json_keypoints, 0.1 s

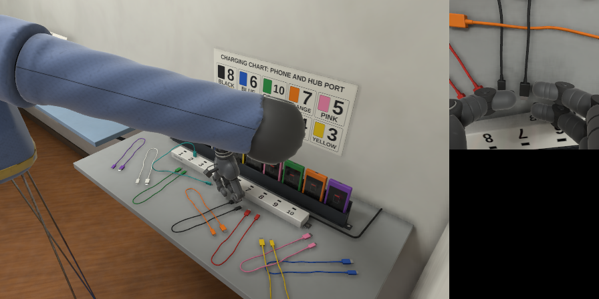R 676 -318 884, 10 -9 -99, 23 97 -7, 18, tips 0 -21 158, 15 19 160, -15 20 160. Base. Camera 39 -950 1661, 58 61 -54, 73 -69 1
{"arm": {"points": [663.9, -306.6, 1002.4, 671.1, -336.5, 884.9, 680.0, -299.2, 882.2], "thumb": [0.0, -21.3, 158.3], "index": [15.2, 19.4, 159.8], "middle": [-15.2, 19.8, 160.0]}, "base": [0.0, 0.0, 0.000]}

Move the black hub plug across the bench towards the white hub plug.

{"arm": {"points": [660.9, -306.8, 985.8, 668.3, -336.6, 868.2, 677.2, -299.1, 865.6], "thumb": [0.0, -22.2, 159.0], "index": [15.2, 19.8, 159.6], "middle": [-15.2, 19.3, 160.2]}, "base": [-0.1, 0.0, 0.000]}
